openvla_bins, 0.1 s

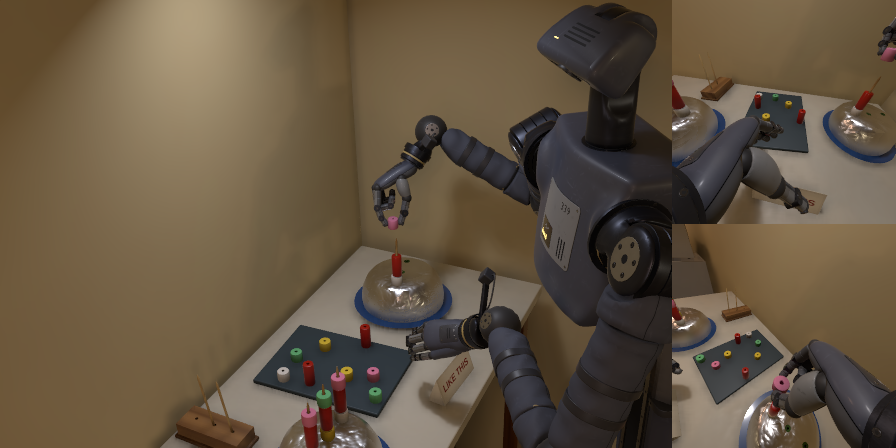R 128 -9 1765, 8 99 7, -100 8 0, 10, tips 15 28 124, 15 62 125, 7 44 69, -10 41 61, -22 40 55. L 217 236 1593, 13 33 93, 99 -1 -13, 96, tips 15 12 123, 21 -106 124, 4 -106 125, -13 -107 122, -28 -104 102. Camera 1907, -7 -88 -48

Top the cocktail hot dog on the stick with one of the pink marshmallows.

132 128 137 128 128 128 0 128 128 128 128 128 128 128 128 128 128 128 128 128 128 128 128 128 128 128 128 128 255 128 128 128 128 128 128 128 128 128 128 128 128 128 128 128
